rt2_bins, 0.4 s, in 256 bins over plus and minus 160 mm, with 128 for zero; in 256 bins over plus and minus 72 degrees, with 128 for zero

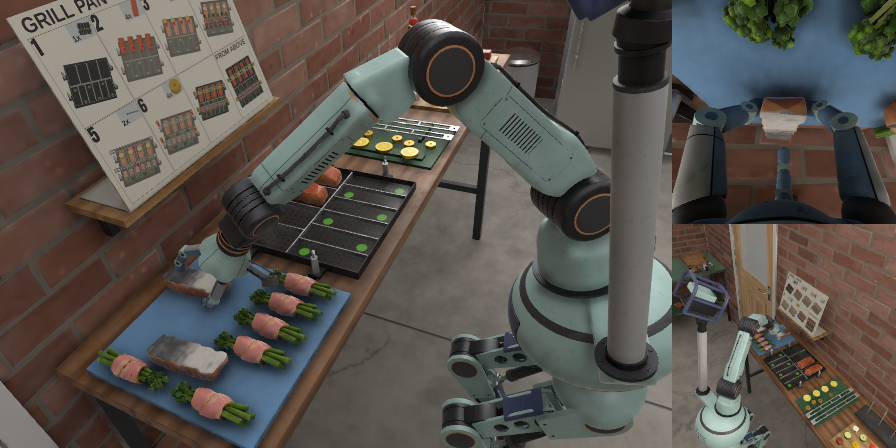R 604 223 39, 56 -5 -83, 49 83 28, 67, tips 0 -32 146, 23 18 150, -55 32 146. Base. Camera 132 789 692, 27 -74 -62, -96 -26 -10

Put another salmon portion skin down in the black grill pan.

0 126 128 153 128 128 128 162 128 128 128 128 128 128 128 128 128 128 128 128
